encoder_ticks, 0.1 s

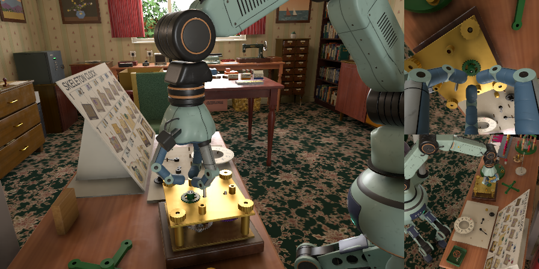R joints -47 26 82 -9 64 78, 376 395 107, 0 0 -100, 88 -47 0, 17, tips 0 -16 130, 14 8 130, -14 8 130. Torso joints 143. Base. Camera 200 816 360, 32 -89 -33, -94 -33 -2
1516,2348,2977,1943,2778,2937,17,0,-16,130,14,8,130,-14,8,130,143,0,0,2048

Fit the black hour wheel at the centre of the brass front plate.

1537,2331,2951,1954,2816,2841,24,0,-21,133,18,10,132,-18,10,133,143,0,0,2048
